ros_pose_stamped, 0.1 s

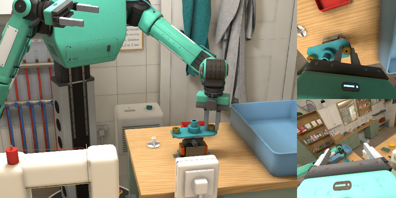R 500 -167 504, 73 68 -7, 67 -72 -17, 110. L 676 204 109, 1 -1 -100, 74 67 0, 26. Base. Camera 1683 -672 733, -79 48 -37, 52 85 0
right_pose: {position: {x: 0.4996, y: -0.1673, z: 0.5043}, orientation: {x: -0.701, y: -0.210, z: -0.609, w: 0.306}}
right_gripper: {position: 0.1100}
left_pose: {position: {x: 0.6757, y: 0.2041, z: 0.1093}, orientation: {x: 0.406, y: 0.914, z: -0.002, w: 0.004}}
left_gripper: {position: 0.0257}
base: {forward: 0.0000, left: 0.0000, turn_left: 0.000}

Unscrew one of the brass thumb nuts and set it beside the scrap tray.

right_pose: {position: {x: 0.4999, y: -0.1672, z: 0.5042}, orientation: {x: -0.701, y: -0.210, z: -0.609, w: 0.306}}
left_pose: {position: {x: 0.6759, y: 0.2044, z: 0.1083}, orientation: {x: 0.538, y: 0.843, z: -0.003, w: 0.003}}
left_gripper: {position: 0.0357}
base: {forward: 0.0001, left: 0.0000, turn_left: 0.000}
